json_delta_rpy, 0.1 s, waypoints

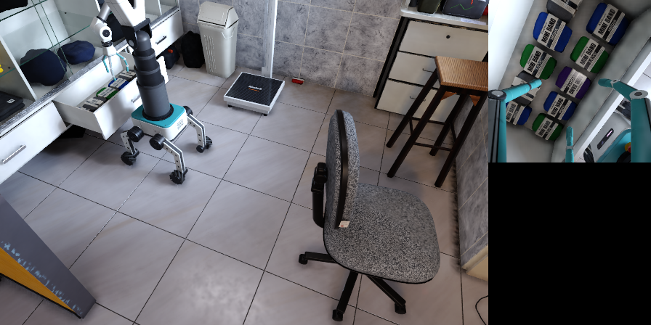R 408 -129 497, 1 0 -100, -100 -3 -1, 134, tips 0 -73 199, 64 37 199, -63 36 199. Base. Camera -1169 1222 1650, 29 -62 -73, -91 -42 0

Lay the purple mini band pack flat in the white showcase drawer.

{"arm": {"position": {"x": -1.0, "y": -0.3, "z": 26.1}, "rotation": {"roll": -0.1, "pitch": 0.5, "yaw": 0.0}, "thumb": {"thumb_x": 0.0, "thumb_y": -0.4, "thumb_z": -0.1}, "index": {"index_x": -0.3, "index_y": -0.1, "index_z": 0.0}, "middle": {"middle_x": -0.8, "middle_y": -0.1, "middle_z": -0.1}}, "base": {"forward": 0.3, "left": 0.0, "turn_left": 0.0}}
